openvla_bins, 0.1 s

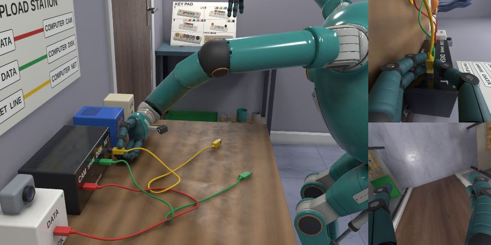R 227 -478 1635, -1 93 38, -39 35 -85, 126, tips 0 -75 146, 12 74 147, -12 74 147. L -157 67 955, -26 47 -84, -9 -88 -46, 7, tips 0 13 145, 12 -12 146, -12 -11 146. Base. Camera 474, 1 -93 -38

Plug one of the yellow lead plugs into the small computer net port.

128 128 128 128 128 128 255 128 128 128 128 128 128 128 128 128 127 128 127 128 128 128 0 128 128 128 128 128 128 128 128 128 128 128 128
